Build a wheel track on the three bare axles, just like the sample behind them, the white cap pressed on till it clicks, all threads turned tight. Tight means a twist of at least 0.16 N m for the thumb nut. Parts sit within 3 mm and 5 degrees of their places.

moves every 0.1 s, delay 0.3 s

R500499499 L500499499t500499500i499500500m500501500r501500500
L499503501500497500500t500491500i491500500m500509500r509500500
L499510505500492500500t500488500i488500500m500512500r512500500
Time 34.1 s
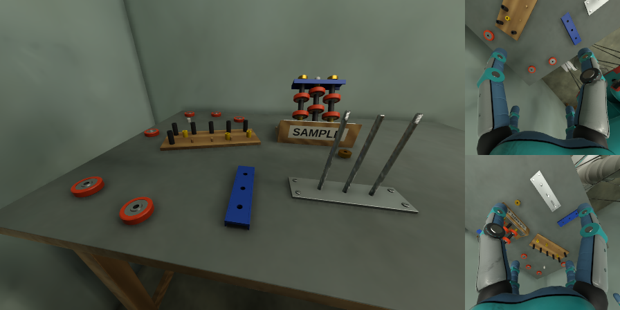C529 R549460320500600500400500503126t500427623i572500623m500572623r428500623e603420273 L465459319500600500600500497126t500573623i573500623m500427623r427500623e405419279 E502530

L498515508500488500500t500489500i489500500m500511500r511500500
L498517509500486500500t500492500i489500500m500511500r511500500
R500498499 L497518509500485500500t500494500i489500500m500511500r511500500
L498518509500485500500t500495500i489500500m500511500r511500500
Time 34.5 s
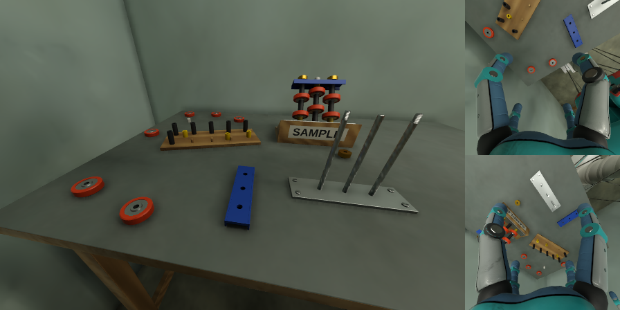C529 R549460320500600500400500503126t500427623i572500623m500572623r428500623e603420273 L464461320500600500600500502115t500565624i564500624m500436624r435500624e405419280 E502530

L498518509500486500500t500495500i489500500m500511500r511500500
L498518509501486500500t500494500i489500500m500511500r511500500
L498518509501486500500t500492500i489500500m500511500r511500500
L497518509500485500500t500491500i488500500m500512500r512500500
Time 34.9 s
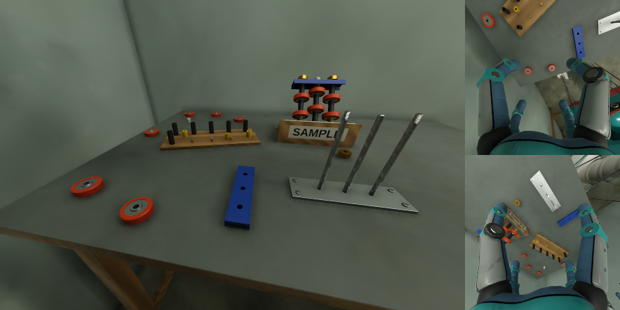C529 R549460320500600500400500503126t500427623i572500623m500572623r428500623e603420273 L463469325500600500597500524093t500555624i551500624m500449624r449500624e405422282 E502530

L498518510500485500500t500491500i488500500m500512500r512500500
L498518510500486500500t500491500i487500500m500513500r513500500
L498517509500486500500t500488500i487500500m500513500r513500500
L497518509500485500500t500487499i488500499m500512499r512500499e504504504
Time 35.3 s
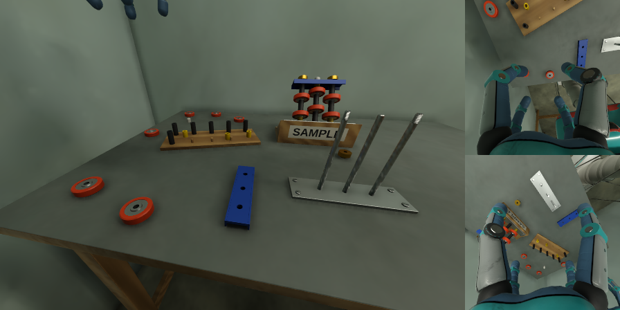C529 R549460320500600500400500503126t500427623i572500623m500572623r428500623e603420273 L462479330500600500588500547068t500545624i537500624m500463624r463500624e405425284 E502530

L497518509500485500500t500487499i493500499m500507499r507500499
L498517510501486500500t500487500i495500500m500505500r505500500
L498518510501486500500t500498500i496500499m500504499r504500499
L498518509500485500500t500495498i488500496m500512496r512500496
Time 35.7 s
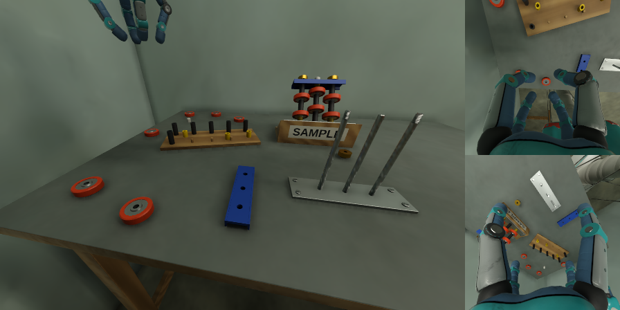C529 R549460320500600500400500503126t500427623i572500623m500572623r428500623e603420273 L461486334500600500578500562043t500533623i524500624m500476624r476500624e407428286 E502530

L498518509500485500500t500498499i498500499m500502499r502500499
L497518509500486501500t500492498i493500497m500507497r507500497
L498518509500486500500t500499501i505500502m500495502r495500502
L498518509500486500500t500499500i499500500m500501500r501500500
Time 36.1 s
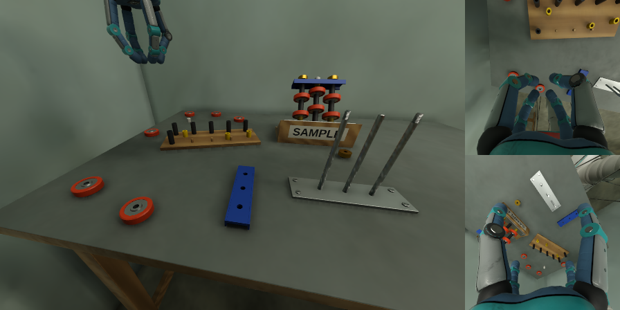C529 R549460320500600500400500503126t500427623i572500623m500572623r428500623e603420273 L461494338500600500563500578027t500523623i517500622m500483622r483500622e408431289 E502530

L497517510501485500500t500501501i506500502m500494502r494500502
L498518510501485500500t500500501
L498518509500486500500
L498518509500486500500
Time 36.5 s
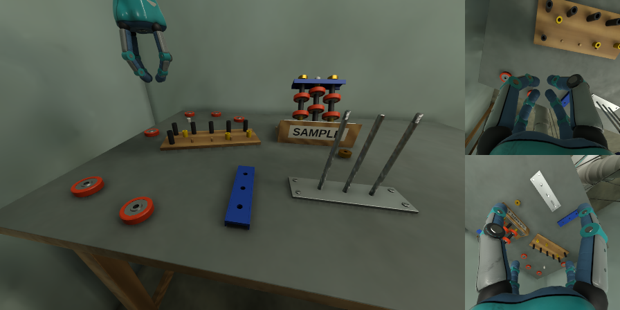C529 R549460320500600500400500503126t500427623i572500623m500572623r428500623e603420273 L459504343500600500542500591021t500519622i515500622m500485622r485500622e410435291 E502530

L498518509500486500500
L498518510500485500500
L497518509500485500500
L497517509501486500500
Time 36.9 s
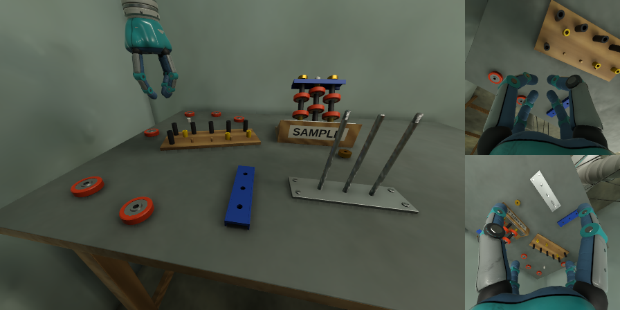C529 R549460320500600500400500503126t500427623i572500623m500572623r428500623e603420273 L459512348500600500522500598025t500519623i519500623m500481623r481500623e413439294 E502530

L498517509501486500500
L498517509500486500500
L498516508500487500500
L499513507500490500500
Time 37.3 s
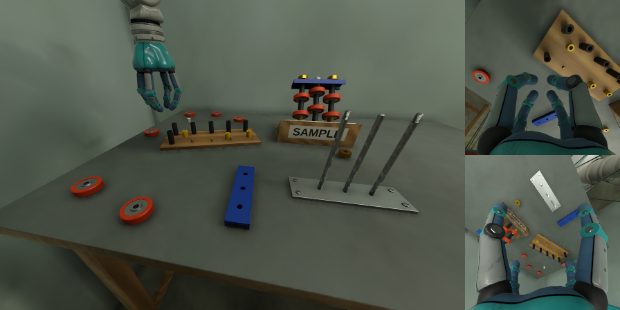C529 R549460320500600500400500503126t500427623i572500623m500572623r428500623e603420273 L457520352500600500500500600025t500519623i519500623m500481623r481500623e415445296 E502530

L499507504500493500500
L499502501
hold
hold
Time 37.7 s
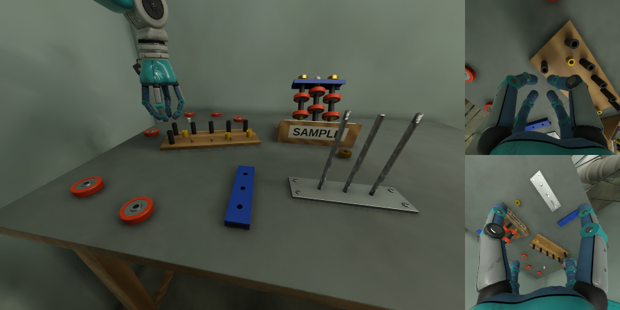C529 R549460320500600500400500503126t500427623i572500623m500572623r428500623e603420273 L457527356500600500484500599025t500519623i519500623m500481623r481500623e418450298 E502530

hold
hold
hold
L500496498
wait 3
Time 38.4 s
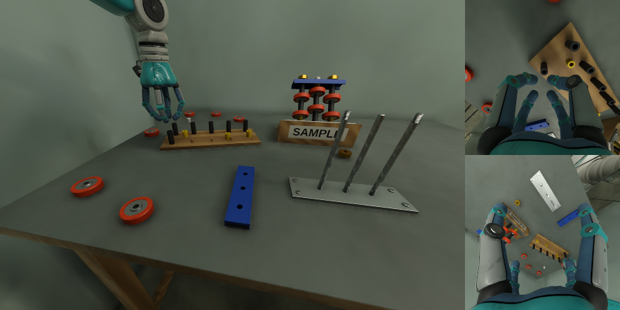C529 R549460320500600500400500503126t500427623i572500623m500572623r428500623e603420273 L456528356500600500481500598025t500519623i519500623m500481623r481500623e418451299 E502530

L499508502
L497518505
L497524504
L498523502t500496500i497500500m500503500r503500500
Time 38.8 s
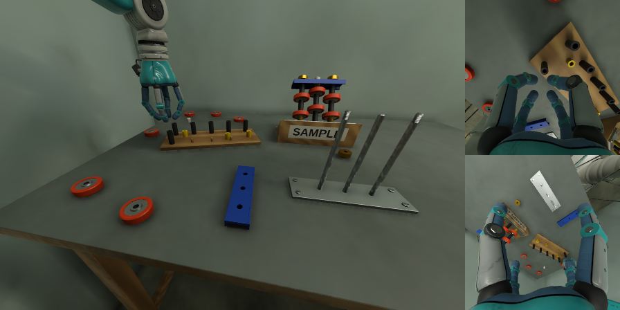C529 R549460320500600500400500503126t500427623i572500623m500572623r428500623e603420273 L456527356500600500481500598025t500519623i519500623m500481623r481500623e418450299 E502530

L500519500t500495500i496500500m500504500r504500500
L500513500t500495500i496500500m500504500r504500500
L500506499t500495500i496500500m500504500r504500500
L500501499t500495500i496500500m500504500r504500500
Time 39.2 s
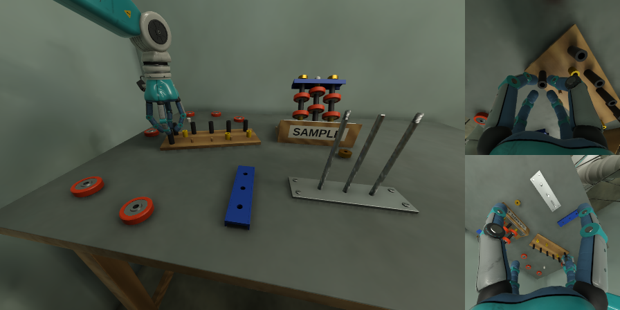C529 R549460320500600500400500503126t500427623i572500623m500572623r428500623e603420273 L456538358500600499481501598022t500517623i518500623m500482623r482500623e420457300 E502530

Lt500495500i495500500m500505500r505500500
L500497499t500500499i500500499m500500499r505500500
L500486498t500501499i501500499m500500499r503500500
L500473496t500492496i491500496m500509496r507500496e497480497
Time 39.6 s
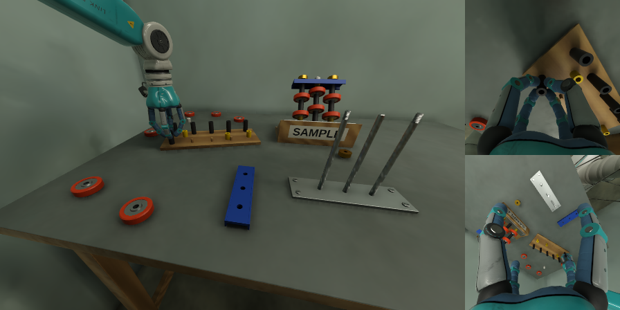C529 R549460320500600500400500503126t500427623i572500623m500572623r428500623e603420273 L456540358500600500481500598014t500512624i515500623m500485623r486500623e420460301 E502530

L501461487t500487494i483500492m500516492r513500492
L501455476r513500492
L501454464t500490495m500516492
L502456455r511500494
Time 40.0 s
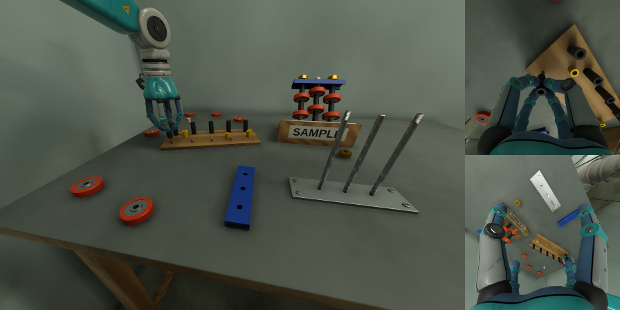C529 R549460320500600500400500503126t500427623i572500623m500572623r428500623e603420273 L456533357500600500481500598011t500511623i514500623m500486623r489500623e420456300 E502530

L502460449500501500500t500490494i482500490m500518490r512500493
L502463446t500488494i480500489m500520489r514500492
L502464445t500487492i479500487m500522487r515500490e482466473
L503465446t500487493r515499491
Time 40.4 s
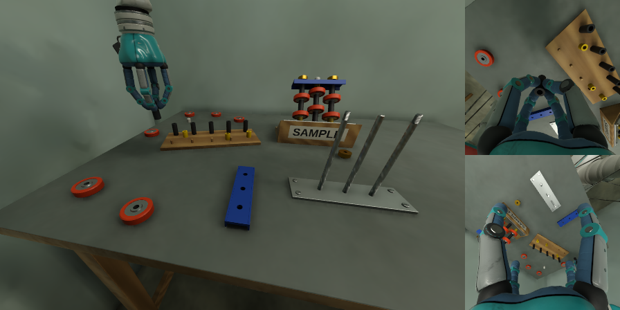C529 R550460320500600500400500503126t500427623i572500623m500572623r428500623e603420273 L457515341500600500482500598010t500509623i514500623m500486623r490500622e411438293 E502530

L503467449i479499487m500521488r514499491
L502470454i478499487r514499492
L502476464
L502483474t500490494i481499489m500518490r511499494
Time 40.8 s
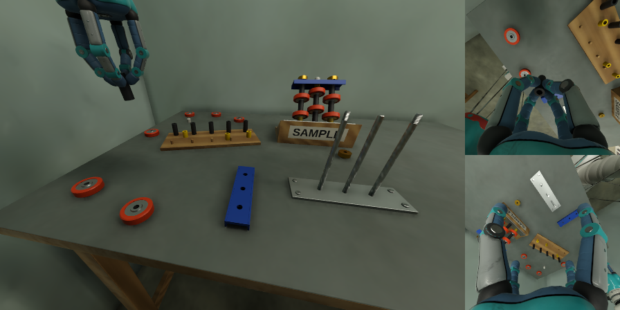C529 R549460320500600500400500503126t500427623i572500623m500572623r428500623e603420273 L457502321500600501482499598009t500509623i514500623m500486623r491500621e402423281 E502530

L501491486t500492495i484499491m500516492r508499496
L500496495i484499491r508498495
Li484498491m500517491r508498495
Li484498491r509498495
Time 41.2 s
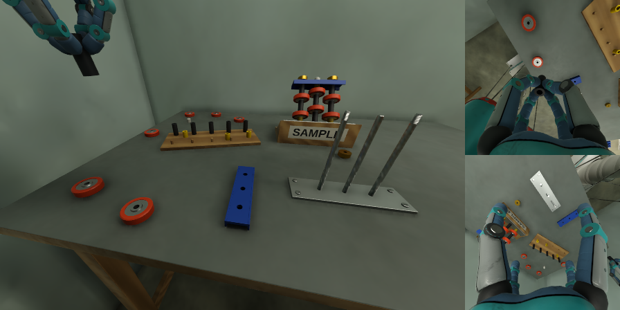C529 R549460320500600500400500503126t500427623i572500623m500572623r428500623e603420273 L458492304500600501482499598009t500509623i514500623m500486623r491500622e397417273 E502530

Li484498491r508498496 B501500500
Li484498491r508498496 B510500500
Li484498491r508498496 B525500500
Li484498491r508498496 B538500500
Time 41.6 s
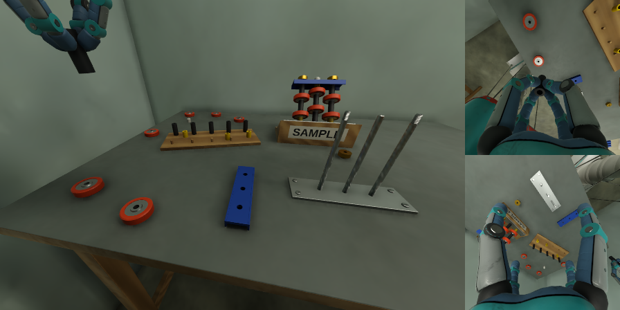C529 R549460320500600500400500503126t500427623i572500623m500572623r428500623e603420273 L458491304500600500482500598010t500509623i514500623m500486623r490500622e397417272 E502530

Li483498491r508498496 B545500500
Li483498491r508497496 B543500500
L500498497500501500500i483497491r508497496 B533500500
L500497495i483497491m500518490r508497496 B518500500
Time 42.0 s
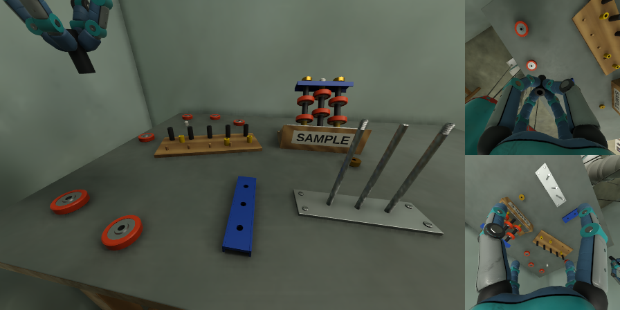C529 R549460320500600500400500503126t500427623i572500623m500572623r428500623e603420270 L458492304500600500482500598010t500509623i514500623m500486623r490500622e397417269 E502530

Li483497491r508497496 B506500497
Li483497491r508497497 B500500490
Li483497491r508497497 B498500480
Lt500491496i483497491r508497496 B497500470
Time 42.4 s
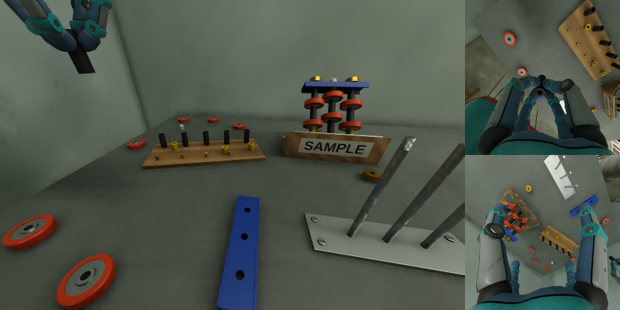C529 R549460320500600500400500503126t500427623i572500623m500572623r428500623e603420272 L458492304500600499483501599010t500509623i513500623m500486623r490500622e397416271 E502530

R501499499 L501499500i483497491r508497496 B496499463
R501499498 Li483497491r508497496 B494498456
Li483497490r508497495 B493496449
Li483497490r508497495 B493495441
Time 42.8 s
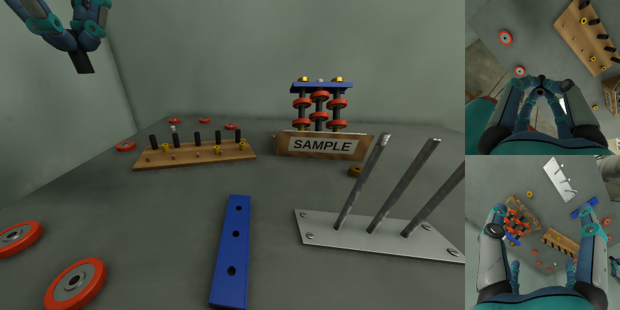C529 R550460320500600500400500503126t500427623i572500623m500572623r428500623e602420274 L458492304500600500483500599010t500510623i513500623m500486623r490500623e396417271 E502530

R501499500 L501499500i483497490m500519489r508497496 B492493433
Li483497490r508497496 B492492425
Li483497490r508497496 B491490418
Li483496491r508497496 B491488413
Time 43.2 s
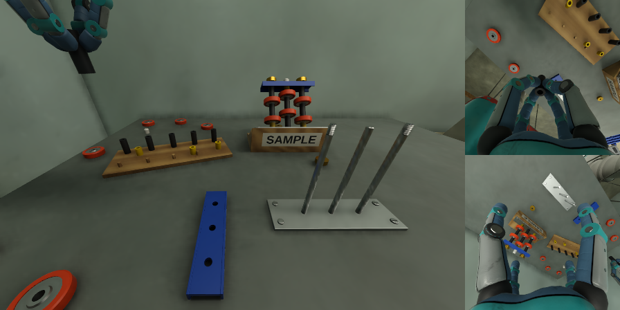C529 R550460320500600500400500503126t500427623i572500623m500572623r428500623e602421275 L459491304500600500483500599010t500509623i513500623m500486623r490500622e396417271 E502530

R500499500 L500499500t500491495i483496490r508497496 B491486408
Li482496490r509497496 B491484403
R501499500 Lt500490494i482496489r509497495 B491481402
L500499500i482496489m500520488r509497495 B492479398
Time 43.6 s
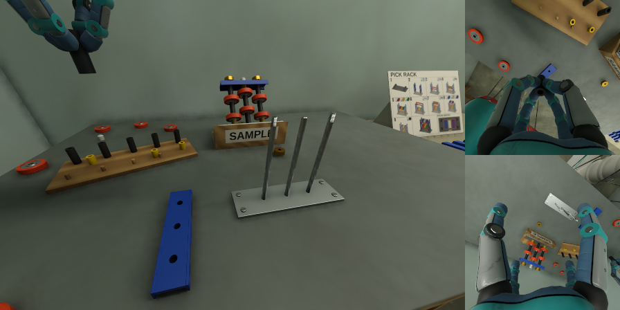C529 R550460320500600500400500503126t500427623i572500623m500572623r428500623e601421276 L459491304500600500483500599010t500510623i513500623m500486623r490500622e396417270 E502530

Li481496489r509497495 B493477395
R501499500500501500500 Li481496489m500519489r509497495 B495475396
Li481496489r509497495 B495473400
R500499500 Li481496489r509497495 B496470411
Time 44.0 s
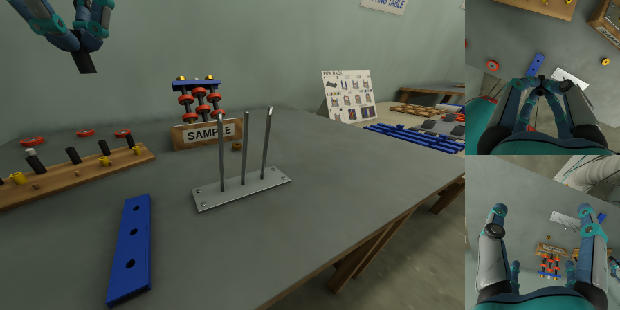C529 R550460320500600500400500503126t500427623i572500623m500572623r428500623e603421273 L459491304500600500483500599009t500509623i513500623m500486623r490500622e397417273 E502530

Li481496489r509497495 B495467419
Li481496489r509497495 B496465424
Li481496489r509497495 B496463432
Li481496489r509497495 B497461438
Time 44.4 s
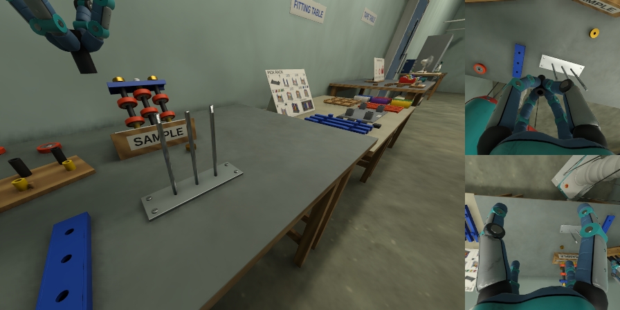C529 R550460320500600500400500504126t500427623i572500623m500572623r428500623e602421276 L459492304500600500483500599009t500509623i513500623m500486623r490500622e396417269 E502530

R499499500500499500500 Li481496489r509497495 B497459450
L499499499i481495489r509497495 B497457461
Li481495489r509497495 B497455472
R499498499 Lt500491495i481495489r509497495 B497454476
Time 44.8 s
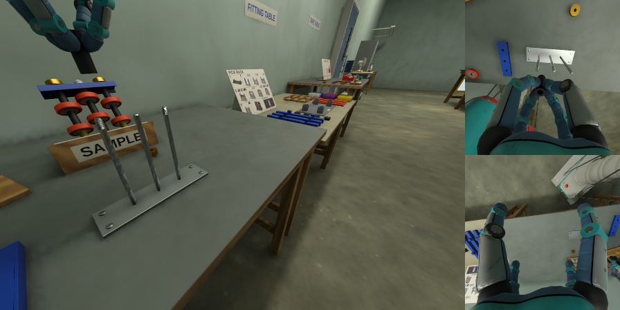C529 R550460320500600500400500504126t500427623i572500623m500572623r428500623e602421275 L459492304500600500483500599009t500509623i513500623m500486623r490500622e396417270 E502530

Li481495489r509497495 B498453485
Li481495489r509497495
Li481495489r509497496
R499499499 Li481495489r509497496
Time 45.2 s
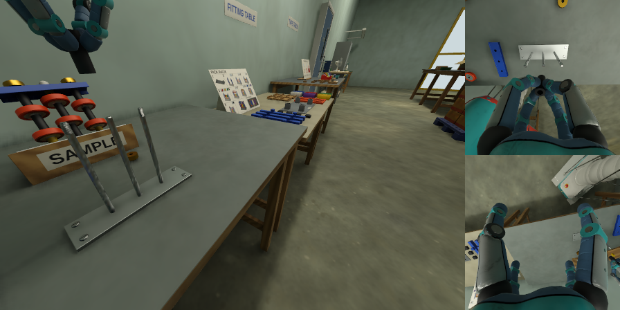C529 R550460320500600500400500503126t500427623i572500623m500572623r428500623e603421273 L459492304500600500483500599010t500509623i513500623m500486623r490500622e397417272 E502530

L499498498i481495489r509497495
Li481495489m500520489r509497495
Lt500490494i481495488m500520488r510497494
Li480495488r510497495
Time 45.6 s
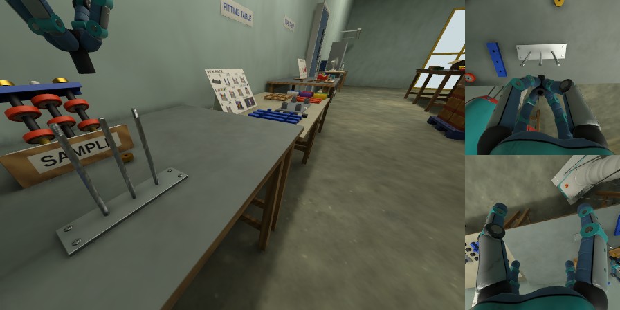C529 R550460320500600500400500503126t500427623i572500623m500572623r428500623e603420272 L459492304500600500483500599010t500509623i513500623m500486623r490500623e397417272 E502530

Li480495488r510497495
Li480495488r509497495
Lt500490495i480495488r510497495
Li480495488r510497495 B500500500 E504500
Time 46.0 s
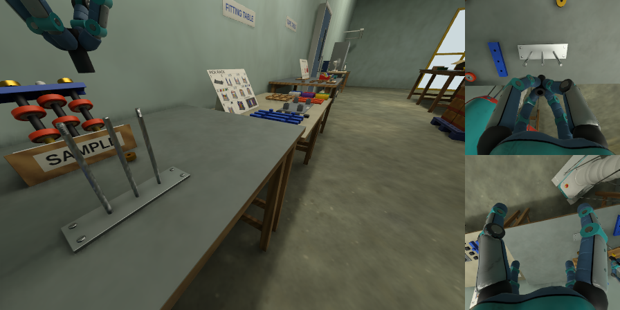C529 R550460320500600500400500503126t500427623i572500623m500572623r428500623e603421273 L459491304500600500483500599009t500509623i513500623m500486623r490500622e397417272 E502530

Li480495488r510497495 E522500
Li481495488r510497494 E551500
R501499499 L501499500i481495488r510497494 E586500
Li481495488r510497495 E615500
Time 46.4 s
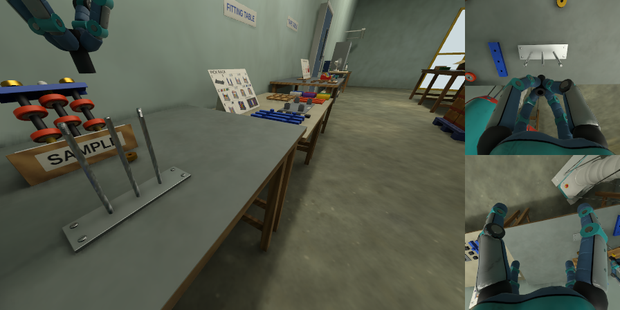C529 R551460320500600500400500504126t500427623i572500623m500572623r428500623e603421271 L459491304500600500484500599010t500509623i513500623m500486623r490500623e398417274 E503530

R498498498 L499498498i481495488r509497495 E633500
Li481495488r509497495 E637500
R500499501 Li481495489r510497495 E627500
Li481495489r510497495 E603500
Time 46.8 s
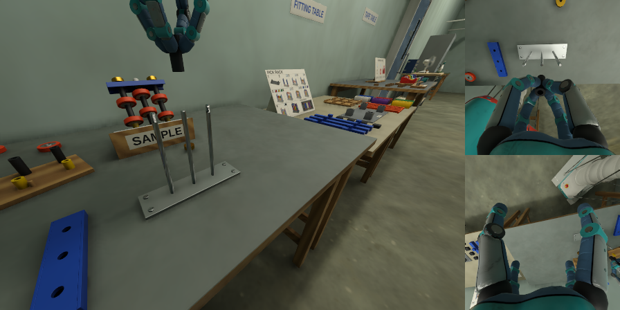C529 R580460296500600500408500540126t500427623i572500623m500572623r428500623e612421233 L489491314500600500520500598010t500509623i513500623m500486623r490500622e420417307 E523530

R499498498 Li481495489r510497495 E568500
Li481495489r510497495
Li481495489r510497495
Li481495489r510497495
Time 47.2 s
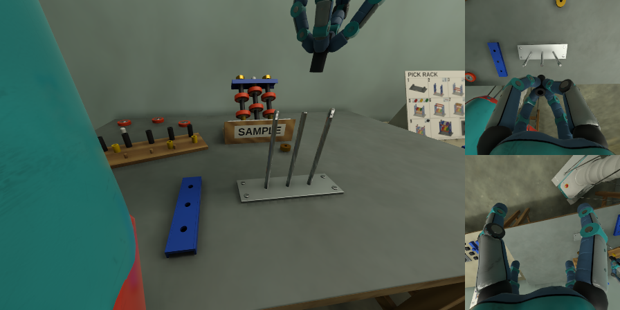C529 R603460248500600500440500580126t500427623i572500623m500572623r428500623e599421177 L533491309500600500566500575010t500509623i513500623m500486623r490500623e470417337 E553530

Li481495489r510497495
Li481495489r510497495
Li481495489m500521488r510497495
Li481495489r510497495
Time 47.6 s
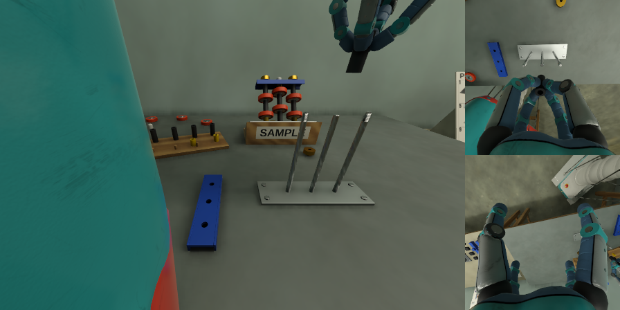C529 R604460240500600500447500585126t500427623i572500623m500572623r428500623e594421169 L539491306500600500572500569010t500509623i513500623m500486623r490500623e478417340 E558530

L498505501t500490494i481495488r510497494
L496512503i481495488m500521487r510497494
L496516504500499500500i481495488r510497494
L498515502i481494489r510497495
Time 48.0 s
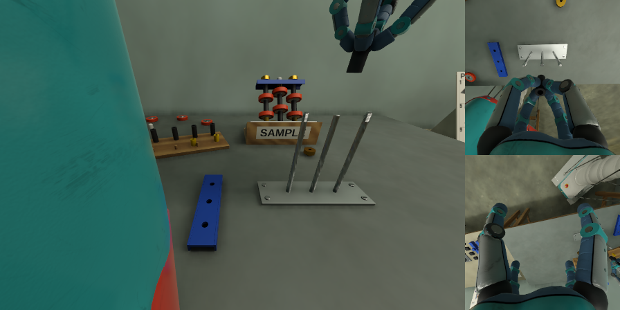C529 R604460240500600500447500585126t500427623i572500623m500572623r428500623e594421169 L539492306500600500572500569009t500509623i513500623m500486623r490500623e478417340 E558530

L499511500i481494489r509497495
L499507500i480494489r509497495
L499503500i481495489r510497495
L499501499i480495489r510497495
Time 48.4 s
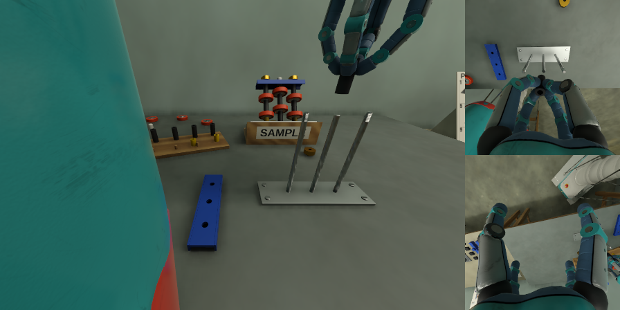C529 R604460240500600500447500585126t500427623i572500623m500572623r428500623e594421169 L538498307500600500572500570009t500509623i513500623m500486623r490500622e479419341 E558530

Li480495488r509497495
Li480495488r509497494
Li480495488r509497494
L501499500i480495488r509497495
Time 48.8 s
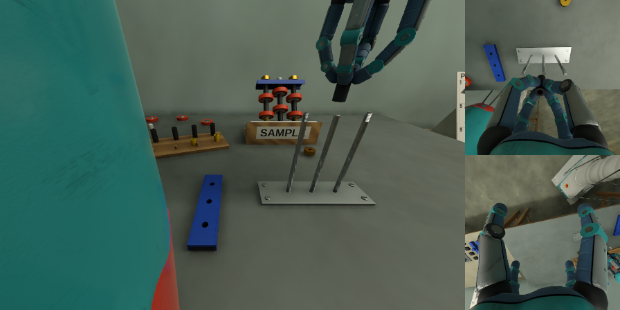C529 R604460240500600500447500585126t500427623i572500623m500572623r428500623e594421169 L538500307500600500572500570009t500509623i513500623m500487623r490500622e480420341 E558530

L503500500i480495488r509497495
L503502500i480495488r509497495
L501504500i480495488r509497495
L500504500i480495488r509497495
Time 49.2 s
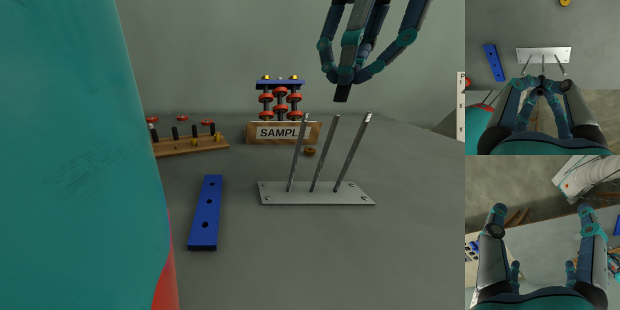C529 R604460240500600500447500585126t500427623i572500623m500572623r428500623e594421169 L539500308500600500572500570009t500509623i513500623m500487623r490500622e480420341 E558530

L499504499i480495488r509497495
L499504499i480495488r509497495
L499504499i480495488r509497495
L499504500i480495488r509497495
